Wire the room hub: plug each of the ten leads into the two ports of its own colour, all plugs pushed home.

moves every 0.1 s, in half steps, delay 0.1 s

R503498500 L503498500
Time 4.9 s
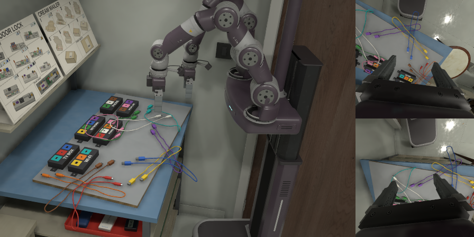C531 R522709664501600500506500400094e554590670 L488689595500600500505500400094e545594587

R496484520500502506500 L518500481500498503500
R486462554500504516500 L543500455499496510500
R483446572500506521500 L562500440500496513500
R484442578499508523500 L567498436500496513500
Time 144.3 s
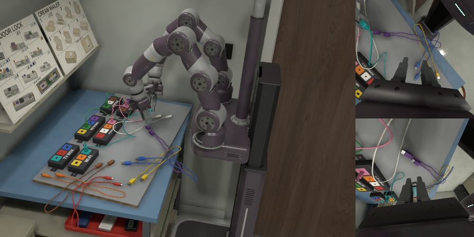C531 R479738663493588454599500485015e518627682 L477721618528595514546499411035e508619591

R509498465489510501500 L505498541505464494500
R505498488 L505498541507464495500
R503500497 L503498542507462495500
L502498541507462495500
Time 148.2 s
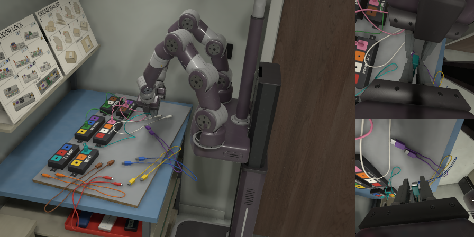C531 R481738657489585448598500479029e519627680 L479734652509589544598501479015e506625603

R510474535503508500500
R511466546507520498500
R509470542508528496500 L497498495499502502500
R505484528508534496500 L485498484493508502500
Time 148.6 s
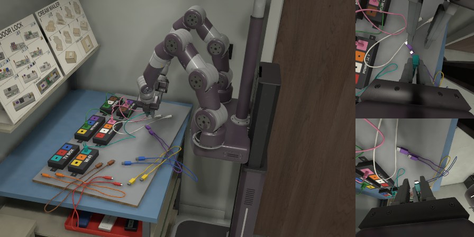C531 R482732666484586452595500470029e525623682 L479734652509589544598501478015e506625603

R501494514508536496507 L467498474490518502500
R501496508508534496500 L450498466486526504500
R501496508508534494500 L441498458484530507500
R502498507508536494500 L438498455482530509500
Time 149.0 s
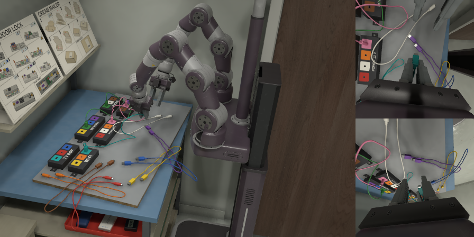C531 R482730669476590463584500445036e531620680 L470733646513593535593501464015e501627603

R504498508507536495500 L438496455482530511500
R505496510505536494500 L440496457482532511500
R507496511506534492500 L438496455482532511500
R507496516505534494500 L437496457484530513500
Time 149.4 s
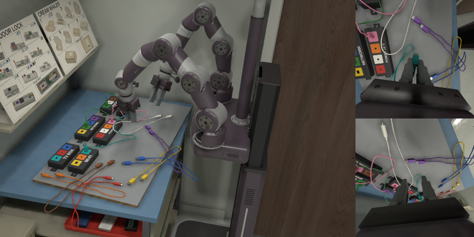C531 R483730672471593475565500424036e535617677 L456733636513597519582501442015e495630602

R509494521504536495500 L437498457486530514500
R512490526504536493500 L436496458487532515500
R517488533502536494500e518490500 L436496458487532515500
R519488537502536494500e526494501 L436496458487532515500
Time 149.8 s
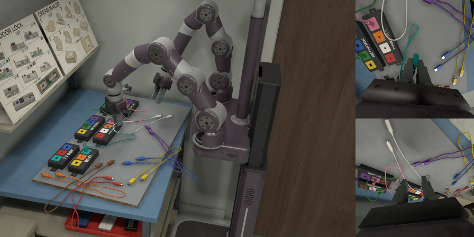C531 R484728677471595486543500410036e537615676 L442733627506600507566501425015e490633601

R520488541502536494500e526496501 L436498458489532517500
R522486545501536496500e526494501 L434498460490532518500
R524484546501538496500e524494502 L434500460492532519500
R522484545501536496500e520494501 L436502461492532519500
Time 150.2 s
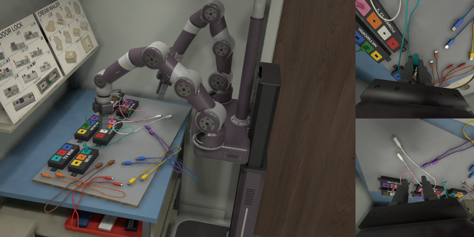C531 R489725686471595495516500401036e543614676 L427733618495600498546501411015e485638599

R522486545501536496500e518498500 L433502461492532519500
R524486546502538494500e516498500 L432504463494532519500
R524486546502536494500e513496500 L432502463496532520500
R523486544500536494500e510496503 L435502463497532521500
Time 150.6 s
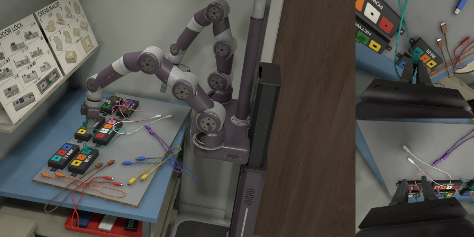C531 R493722697474596503488500401036e548613676 L412734609481598496523500403015e481641596

R518488534500528497500e506498502 L433502464497532521500
R511494518501514498500e502498501 L433504464499532520500
Re499500502 L433502464500532521500
L435504466500530521500
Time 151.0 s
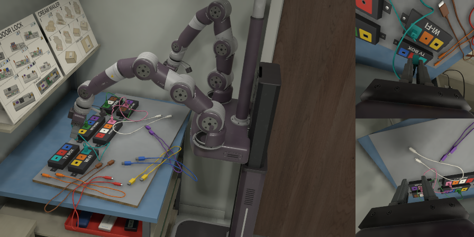C531 R496721702476597507472500404036e550612676 L397735601467594501499500400015e476645590

L435508466503530521500
L433512467504532520500
L447520473504526517500
L469530484502516513500
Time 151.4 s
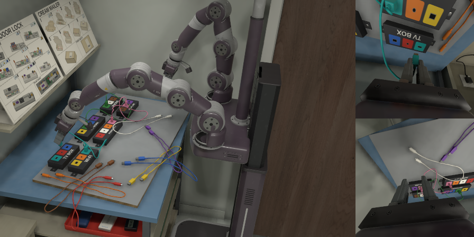C531 R496721702476597507472500404036e550612676 L383737593456589511476500403015e471653583

L487528494
L497514500500502503500
hold
hold
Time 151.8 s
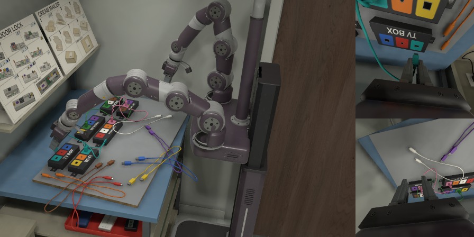C531 R495721702476597507472500404036e550612676 L380742592453587514471500404015e468659581

hold
hold
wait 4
L502510501500502500490
L503522503
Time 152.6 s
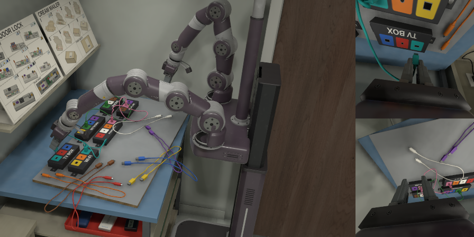C531 R496721702476597507472501404036e550612676 L380742592453587514471500404015e468659581

L504528501500502500500
L503526500
L501520498500502500500
L503512500
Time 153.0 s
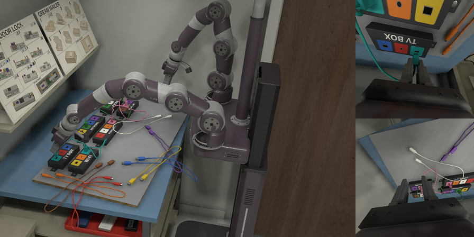C531 R495721702476597507472501404036e550612676 L380748592454587515470500405014e466662581

L503506500
L503506500
R502498501 L502508501
L502510501
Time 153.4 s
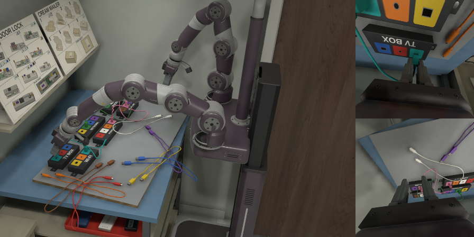C531 R496721702476597507472500404036e550612676 L380750592453587515469500405014e466664581

hold
hold
L504512501
L504518501500500497500
L507528501498500496500
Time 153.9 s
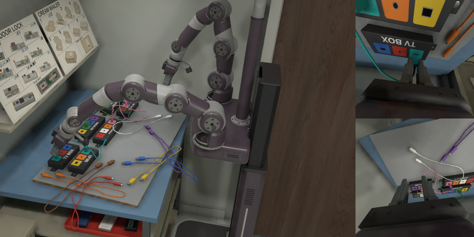C531 R496720702476597507472500404036e550612676 L380751592453587515469500405014e466665581

L513534500500500494500
L513536500499500492500
L516534500
hold
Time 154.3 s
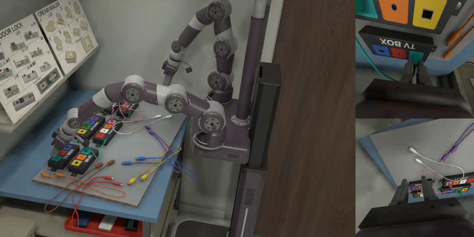C531 R496720702476597507472500404036e550612676 L380752592453587514470499405014e465666581

L513530500
L510524501498502493500
L507516501500502494500
L507514501
